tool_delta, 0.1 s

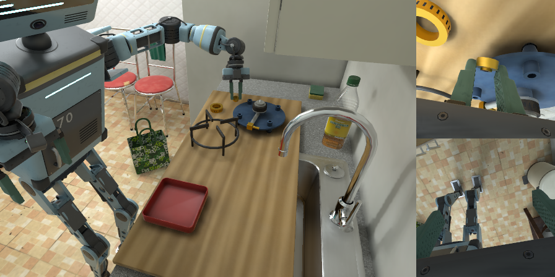R -353 404 395, 0 100 0, -41 0 -91, 110. L 111 578 1031, 1 89 -45, 100 0 4, 24. Base. Camera 669, -1 62 79, 100 2 0

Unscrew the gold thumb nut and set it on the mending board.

R500500500 L514494495502526505476 B500500500
